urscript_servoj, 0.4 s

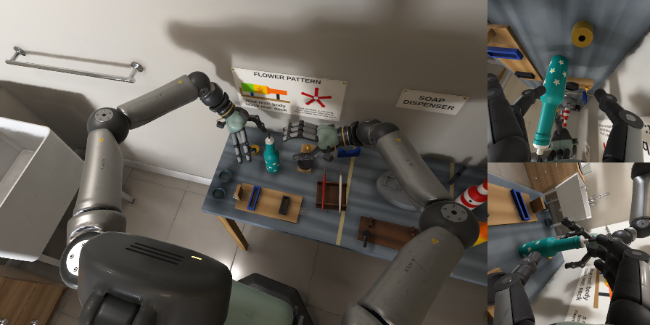R joints 81 29 -101 66 -28 62 63, 597 6 189, -28 91 -31, 16 36 92, 88, tips 0 -55 146, 23 50 147, 0 50 147, -23 50 147. L joints 89 37 -105 71 -53 37 -46, 625 144 116, -7 -62 -78, 100 -1 -9, 78, tips 0 52 145, 23 -103 129, 0 -44 146, -23 -103 129. Torso joints 744. Base. Camera 115 -157 1050, 38 30 -88, 37 -92 -15
servoj([1.4111, 0.5133, -1.7594, 1.1521, -0.4892, 1.0891, 1.0956]) # right
rq_move(77) # right
set_thumb([0.000, -0.055, 0.146]) # right
set_index([0.023, 0.050, 0.147]) # right
set_middle([0.000, 0.050, 0.147]) # right
set_ring([-0.023, 0.050, 0.147]) # right
servoj([1.5543, 0.6490, -1.8406, 1.2372, -0.9221, 0.6520, -0.8048]) # left
rq_move(97) # left
set_thumb([0.000, 0.052, 0.145]) # left
set_index([0.023, -0.103, 0.129]) # left
set_middle([0.000, -0.044, 0.146]) # left
set_ring([-0.023, -0.103, 0.129]) # left
set_torso([0.744])
set_base([0.000, 0.000, 0.0000])

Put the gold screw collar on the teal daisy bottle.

servoj([1.4683, 0.6584, -1.9605, 1.4265, -0.1767, 0.8012, 0.5319]) # right
rq_move(96) # right
set_thumb([0.000, -0.048, 0.145]) # right
set_index([0.023, 0.046, 0.147]) # right
set_middle([0.000, 0.047, 0.147]) # right
set_ring([-0.023, 0.046, 0.147]) # right
servoj([1.6723, 0.5383, -1.9204, 1.2637, -1.0863, 0.4417, -0.6701]) # left
rq_move(118) # left
set_thumb([0.000, 0.049, 0.145]) # left
set_index([0.023, -0.103, 0.128]) # left
set_middle([0.000, -0.041, 0.147]) # left
set_ring([-0.023, -0.102, 0.129]) # left
set_torso([0.743])
set_base([0.000, 0.000, 0.0005])
